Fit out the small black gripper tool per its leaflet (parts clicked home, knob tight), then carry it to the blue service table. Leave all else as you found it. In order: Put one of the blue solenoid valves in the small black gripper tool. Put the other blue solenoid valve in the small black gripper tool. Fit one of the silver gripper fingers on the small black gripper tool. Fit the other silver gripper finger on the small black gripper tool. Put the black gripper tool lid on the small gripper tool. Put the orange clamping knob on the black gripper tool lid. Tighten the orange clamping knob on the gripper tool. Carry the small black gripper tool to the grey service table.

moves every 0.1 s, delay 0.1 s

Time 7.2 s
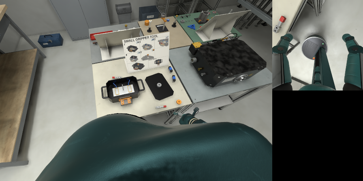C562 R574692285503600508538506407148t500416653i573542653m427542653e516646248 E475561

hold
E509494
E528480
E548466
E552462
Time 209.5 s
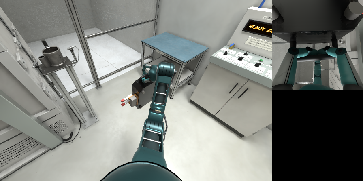C548 R512614386443553563418456464000t500494636i506504636m495503636e518625301 E507546

B511500506
B518501507
B524501507
B530500506
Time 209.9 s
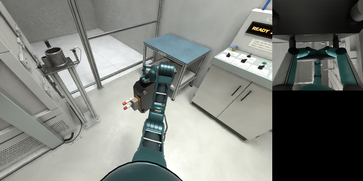C547 R513614386443553563418455464000t500494636i506503636m495503636e519625300 E507546

B536500506
B541501510
B546501513
B551501513
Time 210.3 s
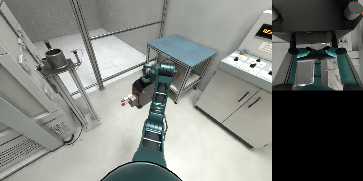C548 R512614387443553563418456464000t500494636i506504636m495503636e518625301 E507546

B556501514
B560501515
B564501516
B567501518
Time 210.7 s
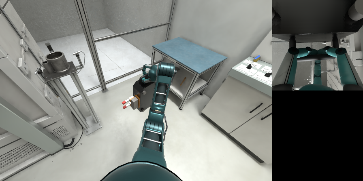C548 R513614386443553563418456464000t500494636i506504636m495503636e519625302 E507546

B569501520
R498489497 B572501520
B574501521
B575501522
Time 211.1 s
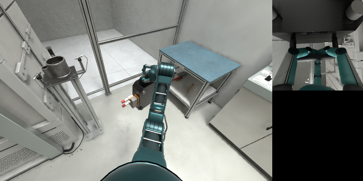C548 R512614386443553563418456464000t500494636i506504636m495503636e519625297 E507546

B576501523
B576501523
B576501523
B575501524
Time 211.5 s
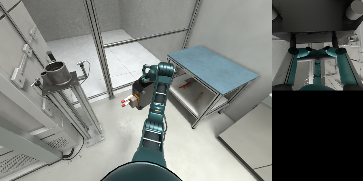C548 R512614386443553563418456464000t500494636i506504636m495503636e518625301 E507546

R500487494 B574502524
B573502523
B570501521
B567501519
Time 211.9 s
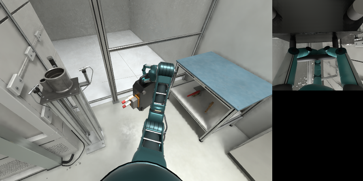C548 R512614386443554563418456464000t500494636i506503636m495503636e519625301 E507546

B564501520
B561501519
B556501517
B552501516
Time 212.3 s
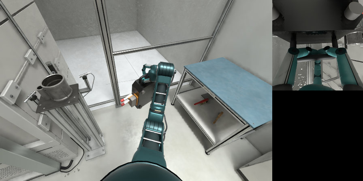C548 R512614386443554563418456464000t500494636i506504636m495503636e518625298 E507546

B548501514
B543501512
B536501510
B530500508
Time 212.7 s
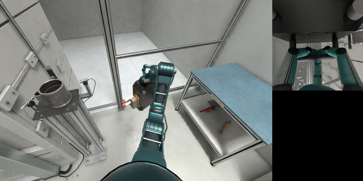C548 R512614386443554563418456464000t500494636i506504636m495503636e518625300 E507546

B525500506
B519500506
B513500506
B507500503
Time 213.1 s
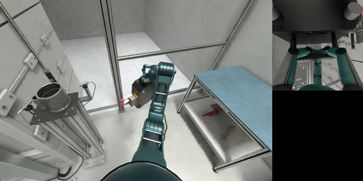C548 R512614386443554563418456464000t500494636i506504636m495503636e519625300 E507546

R502487492 B505500500
B510500494
B522500487
B534500478
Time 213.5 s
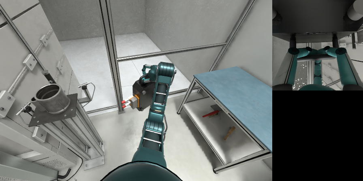C547 R512613387443553563418455464000t500494636i506503636m495503636e518625302 E507546

R504492503 B544499470
B552498463
B559498459
B564497457
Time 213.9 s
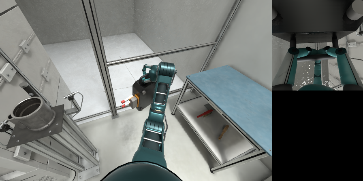C548 R513614386443553563418455464000t500494636i506504636m495503636e519624301 E507546

R502487493 B568497454
B570497453
B569497455
B566497456
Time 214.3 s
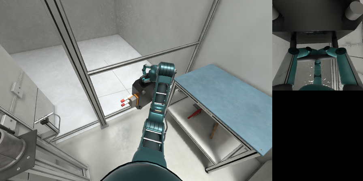C548 R513614386443554563418455464000t500494636i506504636m495503636e519624301 E507546

B562497459
B556498464
B548498470
R498487492500500499500 B539499476
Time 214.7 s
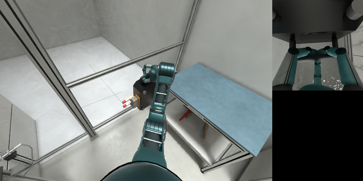C548 R513614386443553563418456464000t500494636i506504636m495503636e518624300 E507546

R498487492 B529499482
B517499490
R500486491
hold
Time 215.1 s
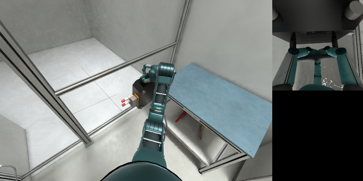C548 R512614386444553563418456464000t500494636i506504636m495503636e518625299 E507546

hold
R500487492499500499500
hold
hold
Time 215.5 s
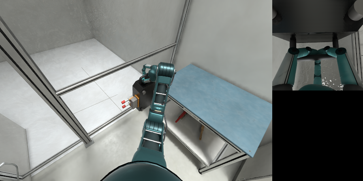C548 R512614386443553563418456464000t500494636i506503636m495503636e519625301 E507546

hold
hold
hold
hold
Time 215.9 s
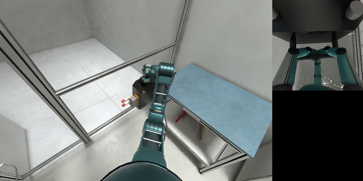C548 R512614386443553563418456463000t500494636i506504636m495503636e518625301 E507546

R501491494498500499500
B503500499
B509500495
R502488496 B517500491
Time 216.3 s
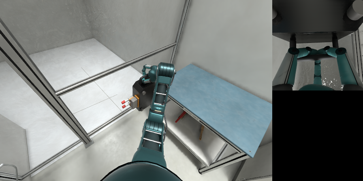C547 R512614386443554562418455464000t500494636i506503636m495503636e518625301 E507546

B525500488
R502490499 B532500485
B540500481
B547499476
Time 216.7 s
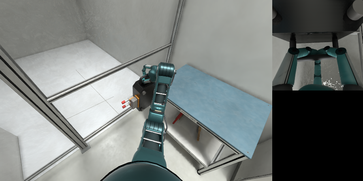C548 R512614386443554562418455464000t500494636i506504636m495503636e519625301 E507546

B553499472
R504489496500500498500 B558499469
B563498467
B568498463
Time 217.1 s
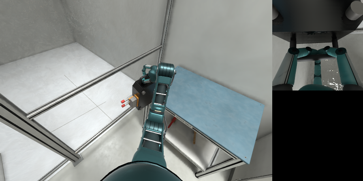C548 R513614386444554563418456464000t500494636i506504636m495503636e519625301 E507546

B570498462
B572498460
B574497458
B574497459
